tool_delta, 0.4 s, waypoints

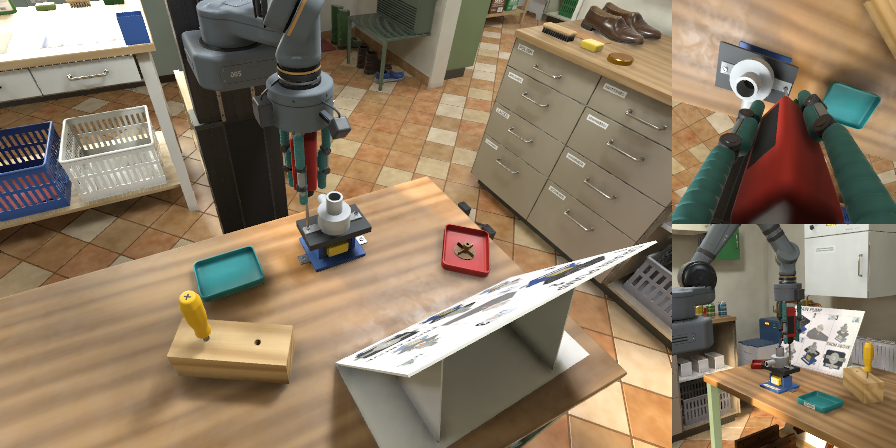R -47 434 542, 1 100 1, -9 1 -100, 48. Base. Camera 637, 1 70 71, 100 -2 0

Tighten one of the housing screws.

R500500506501500500490 B500499500
